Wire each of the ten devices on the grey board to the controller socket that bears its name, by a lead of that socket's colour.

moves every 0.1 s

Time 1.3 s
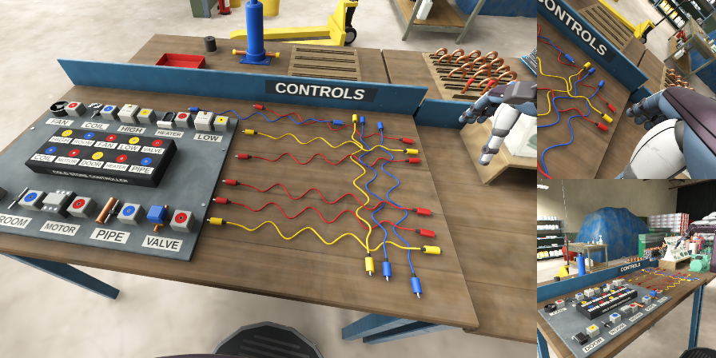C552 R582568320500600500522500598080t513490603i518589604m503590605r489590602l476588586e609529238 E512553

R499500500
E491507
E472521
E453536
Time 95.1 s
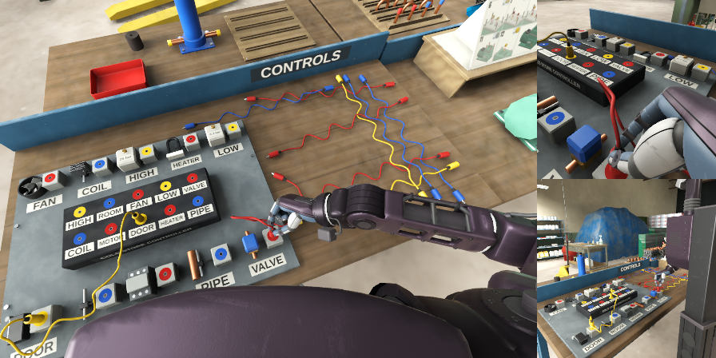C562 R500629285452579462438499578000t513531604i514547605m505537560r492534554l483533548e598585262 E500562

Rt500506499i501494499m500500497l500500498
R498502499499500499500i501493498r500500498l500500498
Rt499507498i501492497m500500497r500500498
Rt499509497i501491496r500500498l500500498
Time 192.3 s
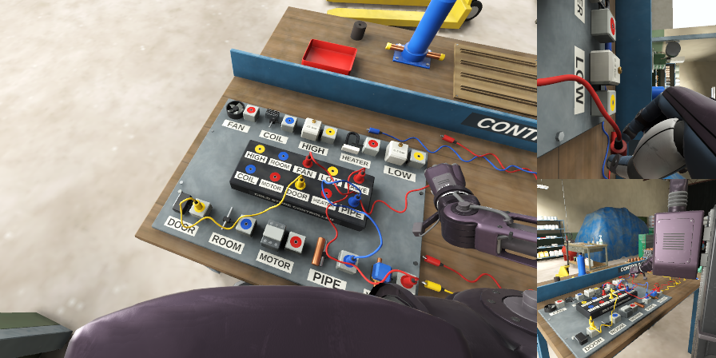C562 R600630314564572528477483596005t513527604i514550605m506538552r492535548l482535543e612556242 E500562

R466474520499502508500r500501499
R454478527498502513500
R447484532498503516500
R441490536498503520500
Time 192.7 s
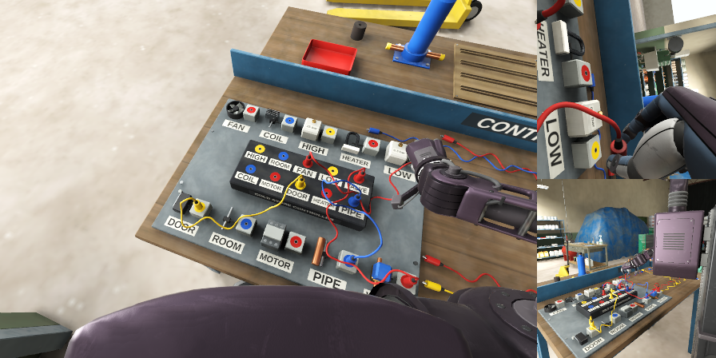C562 R583621324552582525483481597005t513527604i514550605m506538552r492536547l482535543e611561250 E500562

R439495537497504522500e483523543
R439497537497504524500
R438498537497505526500
R439499536497505528500
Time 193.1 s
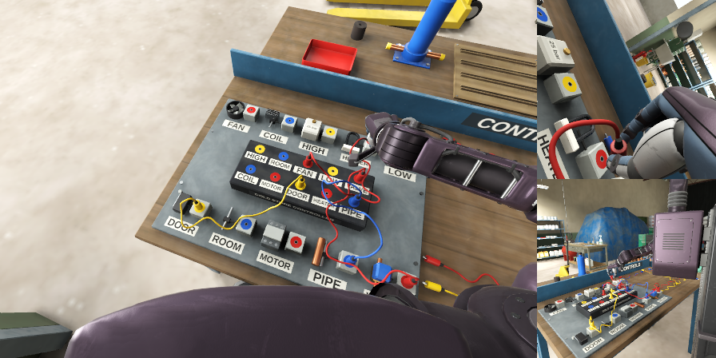C562 R557620340522596519496482598005t513526604i514550605m506538552r492536547l482535543e602571268 E500562

R440499536497504528500
R440499536497504527500
R440499536497505527500e465516532
R439500536497505527500
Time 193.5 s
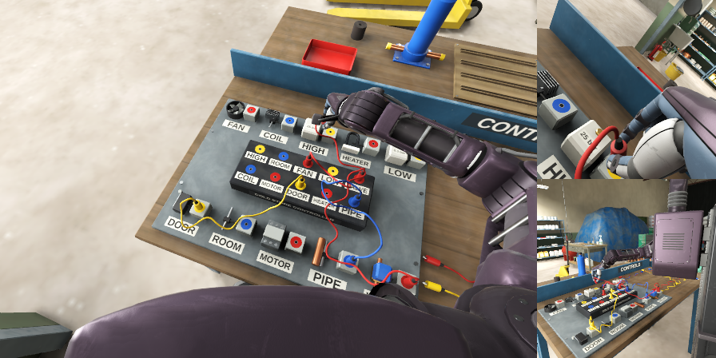C562 R531620355484598514509488599005t513526604i514550605m506538552r492536547l482535543e588579282 E500562

R440501536497505525500
R441502535497504523500
R441503534498504521500
R445508532499504518500
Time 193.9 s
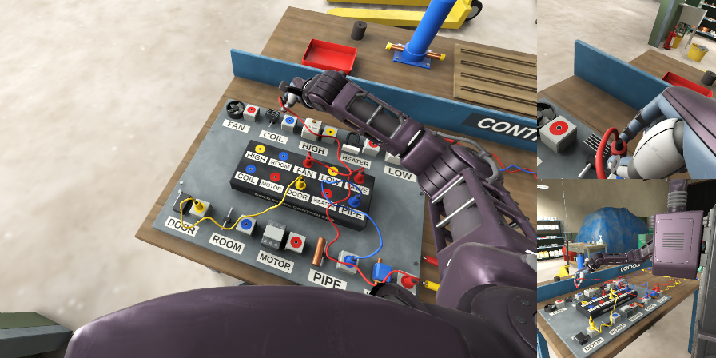C562 R505621370453588511517497598005t512526604i514550605m506538552r492536547l482535543e569586293 E500562

R450513529499503515500
R460518523500502510500e457504512
R471520516500502505500
R482517509500501502500
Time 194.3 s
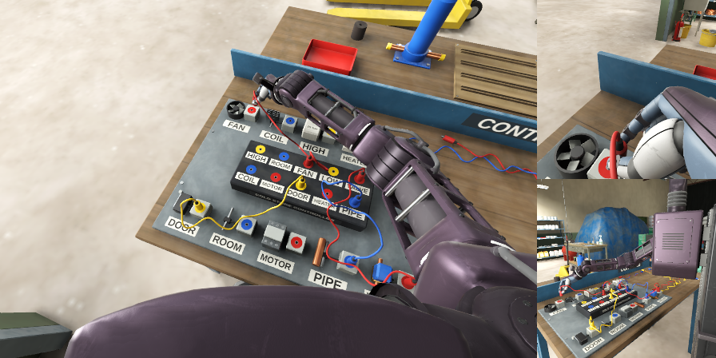C562 R488627380440579511520502598005t512526604i514550605m506538552r492536547l482535543e551588299 E500562

R491512504
R497507502
R499503500
hold
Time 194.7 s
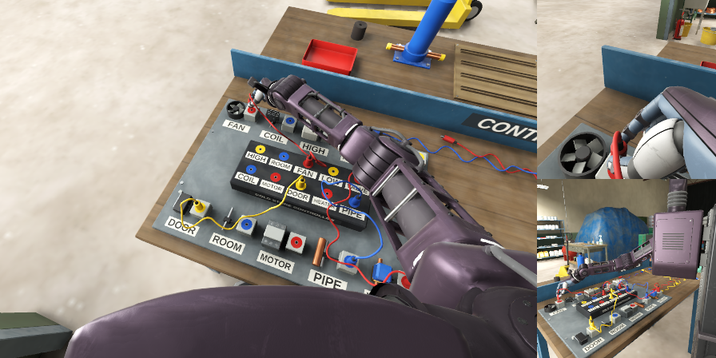C562 R485631382439579511521502598005t512526604i514550605m506538552r492536547l482535543e547589299 E500562

hold
hold
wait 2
R500499498
hold
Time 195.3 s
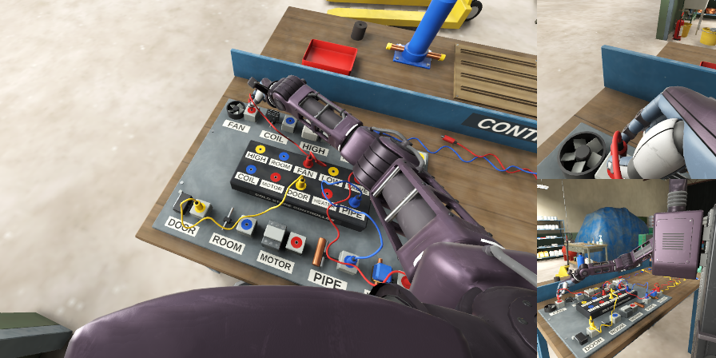C562 R486631382439579511521502598005t512526604i514550605m506538552r492536547l482535543e547589299 E500562

hold
hold
R498500500498500498500
R497500500496500495500
R497500500496500496500
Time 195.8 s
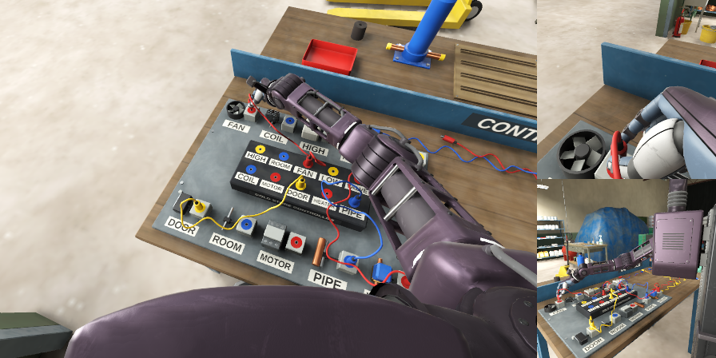C562 R485631382442581509521504598005t512526604i514550605m506538552r492536547l482535543e546588300 E500562

R498501500
R499502499
R499502499
R499502498
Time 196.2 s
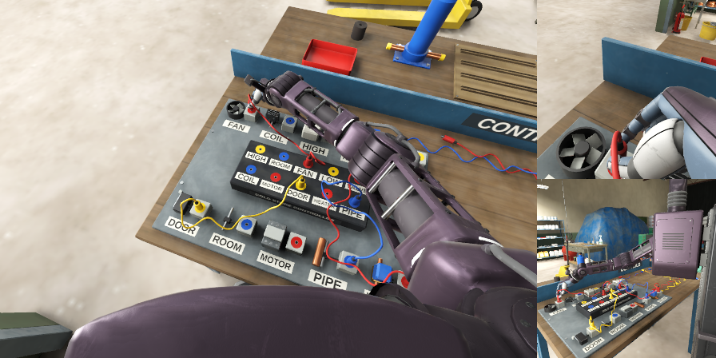C562 R485632382443582508521506598005t512526604i514550605m506538552r492536547l482535543e544587301 E500562

R499502498501500499500
R500502499
hold
Rt500512497i501488496
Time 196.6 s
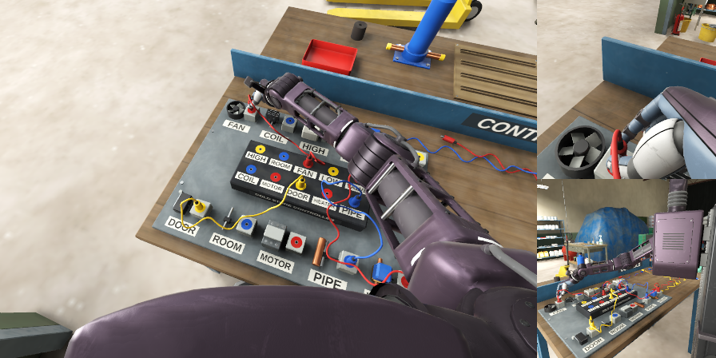C562 R485632382443582508521505598005t513526604i514550605m506538552r492536547l482535543e544588301 E500562

R499501499
Rt500514496i502486495
Rt502521492i504479491m500500501
R499502499501500500500t502522491i504478490
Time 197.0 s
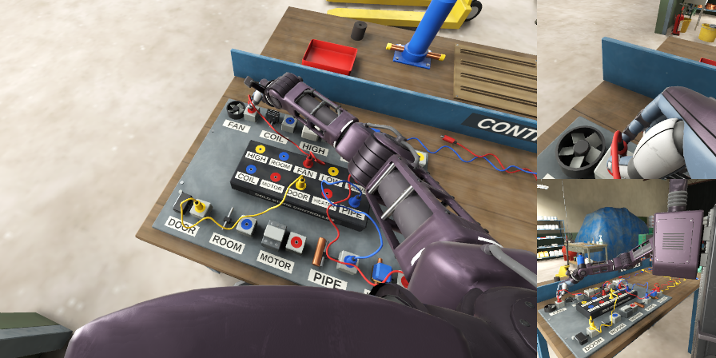C562 R485632382443582508521505598005t512526604i513549605m506538552r492536547l482535543e545588301 E500562

R499503499t502523491
R499504498501500500500
R500505498501500499500
R500506499501500499500
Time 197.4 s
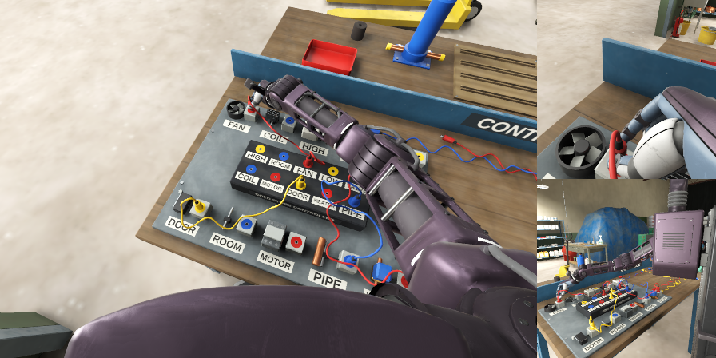C562 R485633382443582510521503598004t512527604i514549605m506538553r492536547l482535543e545588300 E500562

hold
hold
R499504499
hold
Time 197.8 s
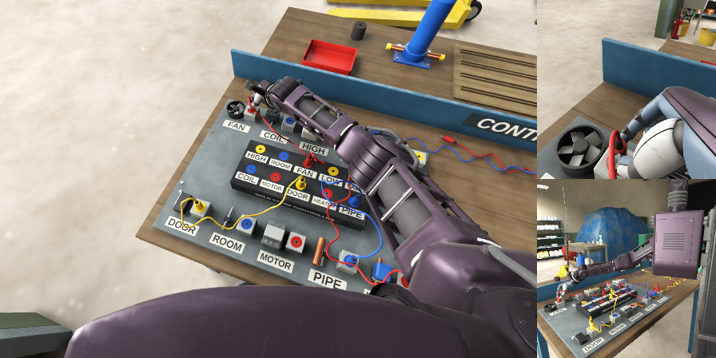C562 R485633382443582510521502598004t512527604i514549605m506538553r492536547l482535543e545589300 E500562

Rt502517494i502483493
R499501499t501506498i501494498
R499499499500500500500t500499500i500501500
R499499500t500497500i500503500
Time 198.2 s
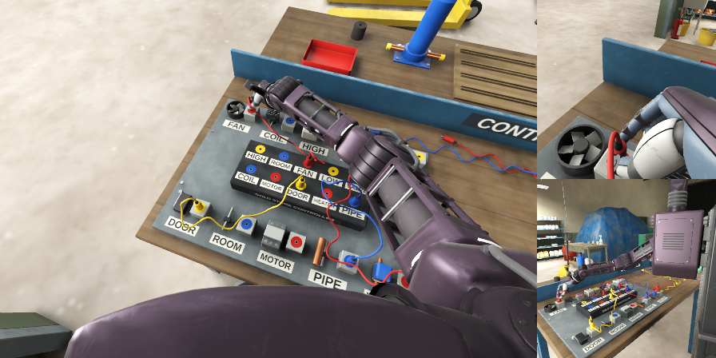C562 R485633381443582510521502598006t512526604i515550605m506538553r492536547l482535543e545589300 E500562

R500498500t500495500i499505500
R503493499502500500500i499506500m500499504r500500503l500499501
R506488498i499505500m500500505r500499503l500498505
R505491497502500500500t501500500m500500505r500498506l500499503
